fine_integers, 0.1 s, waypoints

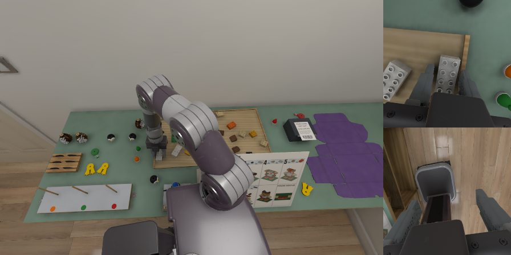R 305 -166 239, 0 0 -100, 0 -100 0, 94. L -155 472 33, -4 -20 -98, -98 19 0, 44. Base. Head 81 57. Camera -50 72 868, 9 54 -84, 99 -16 0
30545,-16583,23940,31405,5,-6,9400,-15484,47203,3291,18984,-22943,1979,4366,0,0,0,14112,9924

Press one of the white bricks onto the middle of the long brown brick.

30600,-16576,23919,31415,1,-17,9400,-15555,47172,3155,19034,-22919,1904,2066,-8,-8,-2,14091,9920
